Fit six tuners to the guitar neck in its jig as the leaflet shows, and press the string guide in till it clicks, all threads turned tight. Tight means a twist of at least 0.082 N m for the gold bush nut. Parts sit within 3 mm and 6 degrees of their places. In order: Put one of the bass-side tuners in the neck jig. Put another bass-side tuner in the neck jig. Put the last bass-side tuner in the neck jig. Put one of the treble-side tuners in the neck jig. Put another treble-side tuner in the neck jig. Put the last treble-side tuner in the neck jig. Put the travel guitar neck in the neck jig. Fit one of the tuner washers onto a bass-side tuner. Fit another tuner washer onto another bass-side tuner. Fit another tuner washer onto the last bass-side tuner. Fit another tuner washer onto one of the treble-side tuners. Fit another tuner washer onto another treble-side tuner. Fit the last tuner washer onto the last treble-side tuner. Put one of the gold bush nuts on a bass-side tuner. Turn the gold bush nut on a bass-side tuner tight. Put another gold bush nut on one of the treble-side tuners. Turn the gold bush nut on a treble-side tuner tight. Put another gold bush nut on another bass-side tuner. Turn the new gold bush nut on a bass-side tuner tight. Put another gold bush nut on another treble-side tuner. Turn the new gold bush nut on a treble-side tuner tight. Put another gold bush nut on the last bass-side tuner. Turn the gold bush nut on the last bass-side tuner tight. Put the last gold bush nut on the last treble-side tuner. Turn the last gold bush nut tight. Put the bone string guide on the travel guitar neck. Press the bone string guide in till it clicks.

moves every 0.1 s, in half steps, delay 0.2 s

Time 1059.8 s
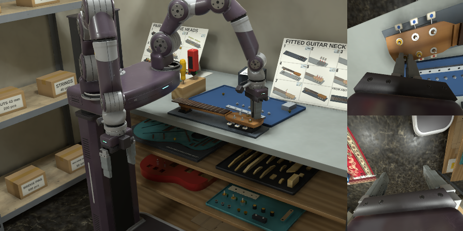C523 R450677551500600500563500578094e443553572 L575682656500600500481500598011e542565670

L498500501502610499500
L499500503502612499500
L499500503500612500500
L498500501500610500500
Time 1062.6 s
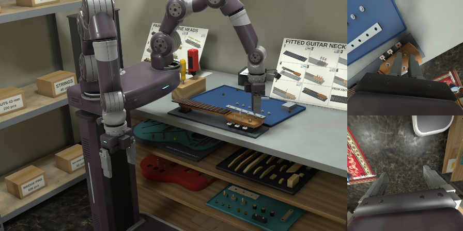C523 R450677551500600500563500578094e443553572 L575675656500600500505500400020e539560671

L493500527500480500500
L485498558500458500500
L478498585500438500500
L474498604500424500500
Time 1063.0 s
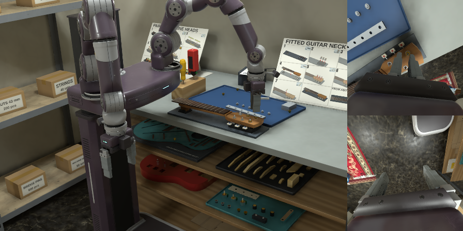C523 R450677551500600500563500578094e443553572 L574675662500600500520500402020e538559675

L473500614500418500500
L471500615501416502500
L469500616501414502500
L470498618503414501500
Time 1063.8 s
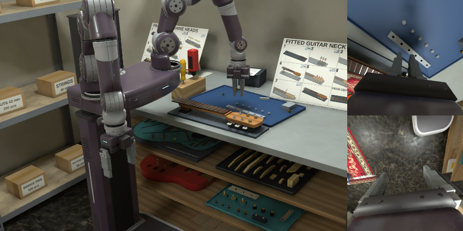C523 R450677551500600500563500578094e443553572 L563675710500600499599499488020e533554704

L470498618503414501500
L469502616501414502500
L471512612501418502500
L474522604504424502500
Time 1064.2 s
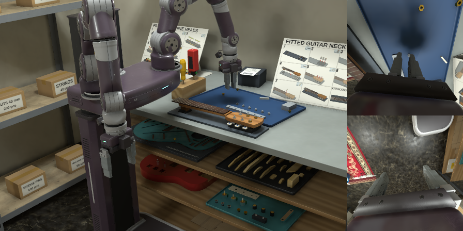C523 R450677551500600500563500578094e443553572 L557675734501600498587500549020e529556719

L477530586504436502500
L481534570503450501500
L486530550503464501500
L492522533503476501500
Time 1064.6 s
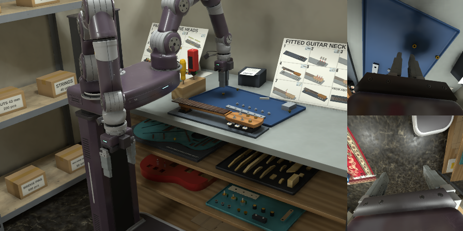C523 R450677551500600500563500578094e443553572 L552681753500600499554501584020e528562731

L496512516
L499504505502496499500
hold
hold
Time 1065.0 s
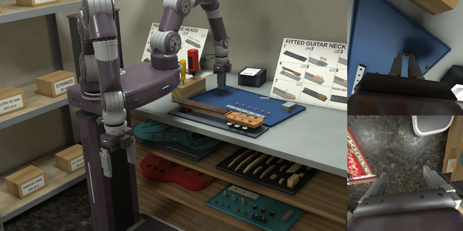C523 R450677551500600500563500578094e443553572 L551685758500600500544500590020e528566735

L499498498
hold
L499498498
L498498497
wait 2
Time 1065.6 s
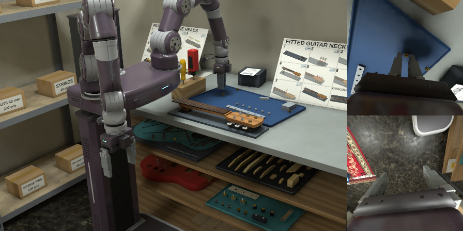C523 R450677551500600500563500578094e443553572 L551685757500600500544500590020e528566734

L500498500
hold
L503506501500504500500
L508518502500512500500
L509524504500514500500
L508524505500510500500
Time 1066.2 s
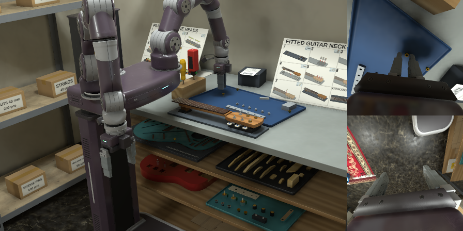C523 R450677551500600500563500578094e443553572 L552686757500600500546500589020e529567735

L504522502500506500500
L500520500
L499512498
L499504498
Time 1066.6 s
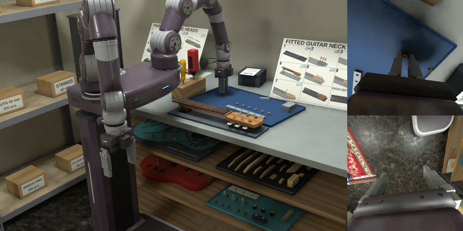C523 R450677551500600500563500578094e443553572 L553691758499600499552501585020e531572737

hold
hold
L498498501502500499487
hold
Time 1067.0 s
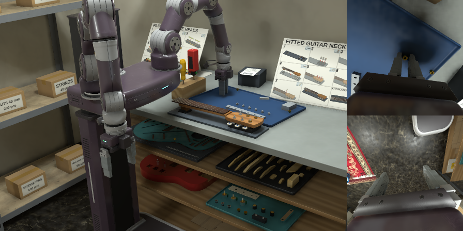C523 R450677551500600500563500578094e443553572 L553693758500600500552501585020e532572737

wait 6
L498498501500500500504
hold
hold
hold
hold
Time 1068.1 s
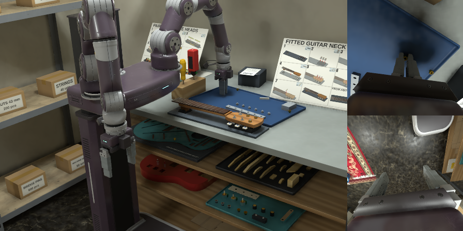C523 R450677551500600500563500578094e443553572 L553693758500600500552500585011e531572737

hold
L499474491500496500500
L499450479500486500500
L503436450500464500500
L506432420497442499500
L506432401497428499500
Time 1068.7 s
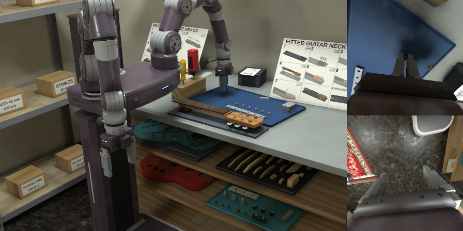C523 R450677551500600499563500578094e443553572 L554684753500600501541499591011e530565731

L506436396497424499500
L507448394496422500500
L507460391496418500500
L508476388496416500500
